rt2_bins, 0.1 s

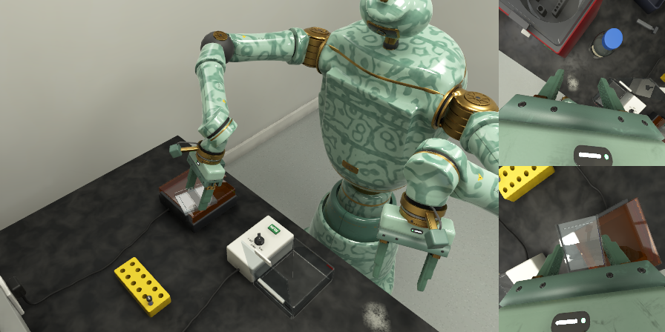R 623 -162 116, 33 -9 -94, -27 -96 0, 72. L 574 359 278, 31 15 -94, 44 -90 0, 65. Camera 1048 471 922, -51 -52 -68, -72 69 0

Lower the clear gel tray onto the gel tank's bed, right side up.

0 125 146 128 129 127 133 95 128 128 128 128 128 128 104
